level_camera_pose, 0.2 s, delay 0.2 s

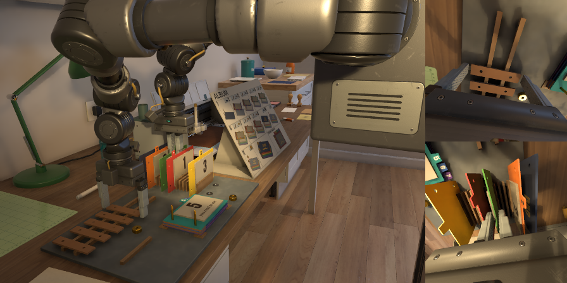R -117 324 950, 0 100 0, -90 0 44, 13. L -229 392 752, 0 100 0, 90 0 -44, 110. Base. Camera 422, -1 29 96, 100 2 0
R471581488500600500410500544013 L443598438500600500590500456110 B500500500

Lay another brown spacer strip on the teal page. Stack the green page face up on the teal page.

R471581488500600500410500544000 L443598438500600500590500456088
